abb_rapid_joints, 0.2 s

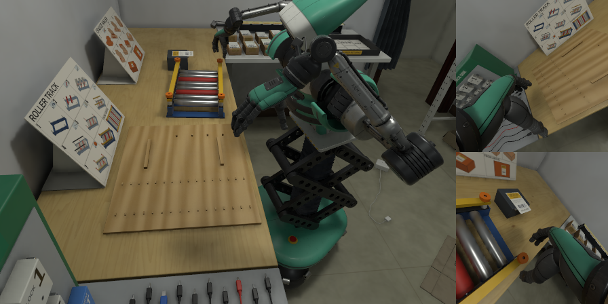R joints 71 140 -58 134 77 -71 84, 285 -562 140, 1 -1 -100, 25 -97 1, 70, tips 15 4 124, 24 89 125, 6 89 125, -10 40 66, -21 39 60. L joints 129 88 -68 118 99 -96 23, 419 344 302, 0 0 -100, -99 17 0, 96, tips 15 12 123, 21 -106 124, 4 -106 125, -13 -107 122, -28 -104 102. Torso joints 149. Base. Camera 675 918 710, -23 -75 -62, -96 26 4
T_ROB_R: MoveAbsJ [70.6,139.9,-57.5,133.5,76.5,-71.1,84.2], vmax, fine, tool0;
T_ROB_R: g_MoveTo 69.9;
T_ROB_R: Set_thumb [15.0,4.5,124.0];
T_ROB_R: Set_index [24.0,89.4,125.1];
T_ROB_R: Set_middle [6.0,89.3,124.8];
T_ROB_R: Set_ring [-10.1,40.0,66.2];
T_ROB_R: Set_little [-21.2,39.0,59.6];
T_ROB_L: MoveAbsJ [129.0,88.1,-68.4,117.9,98.9,-95.8,22.9], vmax, fine, tool0;
T_ROB_L: g_MoveTo 96.0;
T_ROB_L: Set_thumb [15.1,12.0,123.1];
T_ROB_L: Set_index [21.1,-105.7,124.2];
T_ROB_L: Set_middle [4.0,-106.2,125.3];
T_ROB_L: Set_ring [-12.5,-106.9,121.5];
T_ROB_L: Set_little [-28.1,-104.4,102.2];
Set_torso [149.4];
Set_base [0.0,0.0,0.0];

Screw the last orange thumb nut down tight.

T_ROB_R: MoveAbsJ [80.1,139.3,-54.9,132.7,79.6,-80.8,77.3], vmax, fine, tool0;
T_ROB_R: g_MoveTo 69.8;
T_ROB_R: Set_thumb [14.6,4.7,124.0];
T_ROB_R: Set_middle [6.0,89.1,124.8];
T_ROB_R: Set_ring [-10.3,40.2,65.4];
T_ROB_R: Set_little [-20.8,39.8,59.1];
T_ROB_L: MoveAbsJ [128.8,88.2,-68.6,118.1,98.8,-95.6,22.8], vmax, fine, tool0;
Set_torso [150.3];
Set_base [-0.2,0.0,0.0];
